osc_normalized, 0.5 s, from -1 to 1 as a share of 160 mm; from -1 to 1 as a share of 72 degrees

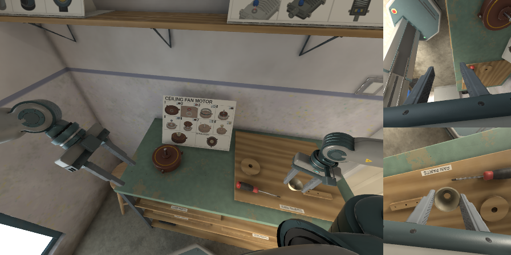R 258 -522 982, 0 0 -100, 77 64 0, 56. L 414 110 1157, -27 -50 -82, 88 -48 0, 60. Base. Camera 132 -26 1588, 68 -21 -70, -29 -96 0

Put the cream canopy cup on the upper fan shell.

[0.445, 0.605, 0.052, -0.003, -0.004, -0.080, 0.27, 0.000, 0.000, 0.000, 0.000, 0.000, 0.000, 0.07, 0.000, 0.000, 0.000]
